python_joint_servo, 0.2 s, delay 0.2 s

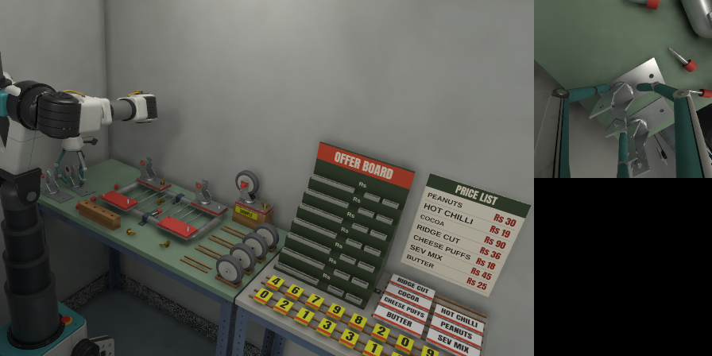R joints 81 -3 -107 84 -98 73 67, 369 186 33, 0 -1 -100, -92 -39 0, 60, tips 0 -36 199, 31 18 199, -31 18 199. Torso joints 422. Base. Camera -736 -1220 981, 81 38 -45, 49 -86 13
arm.servo_j([1.409, -0.054, -1.871, 1.462, -1.718, 1.273, 1.161])
arm.gripper.move(0.060)
arm.move_thumb(0.000, -0.036, 0.199)
arm.move_index(0.031, 0.018, 0.199)
arm.move_middle(-0.031, 0.018, 0.199)
torso.move(0.422)
base.move(0.000, 0.000, 0.000)

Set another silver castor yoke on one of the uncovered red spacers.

arm.servo_j([1.383, -0.059, -1.888, 1.440, -1.740, 1.251, 1.156])
arm.move_index(0.032, 0.019, 0.200)
arm.move_middle(-0.031, 0.019, 0.199)
